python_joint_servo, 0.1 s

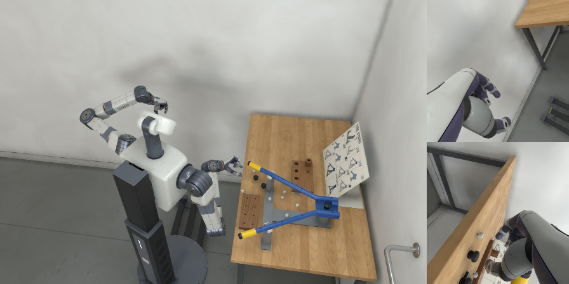R joints 1 13 -34 128 -42 -83 -19, 474 -208 872, 36 -78 -52, 91 42 -1, 25, tips 15 18 124, 15 74 125, 7 44 74, -10 40 66, -22 39 60. L joints 57 81 -32 130 80 -83 37, 441 321 1083, 0 0 -100, -99 15 0, 24, tips 15 -19 124, 15 -74 125, 6 -43 74, -10 -40 66, -21 -39 60. Torso joints 674. Base. Camera -718 -882 2425, 58 42 -70, 56 -83 -3
right.servo_j([0.024, 0.231, -0.586, 2.225, -0.734, -1.453, -0.328])
right.gripper.move(0.025)
right.move_thumb(0.015, 0.018, 0.124)
right.move_index(0.015, 0.074, 0.125)
right.move_middle(0.007, 0.044, 0.074)
right.move_ring(-0.010, 0.040, 0.066)
right.move_little(-0.022, 0.039, 0.060)
left.servo_j([0.992, 1.421, -0.564, 2.269, 1.394, -1.443, 0.646])
left.gripper.move(0.024)
left.move_thumb(0.015, -0.019, 0.124)
left.move_index(0.015, -0.074, 0.125)
left.move_middle(0.006, -0.043, 0.074)
left.move_ring(-0.010, -0.040, 0.066)
left.move_little(-0.021, -0.039, 0.060)
torso.move(0.674)
base.move(0.000, 0.000, 0.000)

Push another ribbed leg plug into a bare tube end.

right.servo_j([-0.002, 0.286, -0.503, 2.181, -0.685, -1.348, -0.293])
right.gripper.move(0.026)
right.move_index(0.015, 0.075, 0.125)
right.move_middle(0.007, 0.044, 0.075)
right.move_little(-0.021, 0.039, 0.059)
left.servo_j([0.994, 1.418, -0.564, 2.269, 1.394, -1.447, 0.646])
left.move_thumb(0.015, -0.020, 0.124)
left.move_index(0.015, -0.074, 0.126)
left.move_middle(0.006, -0.044, 0.074)
left.move_little(-0.021, -0.039, 0.059)
torso.move(0.673)
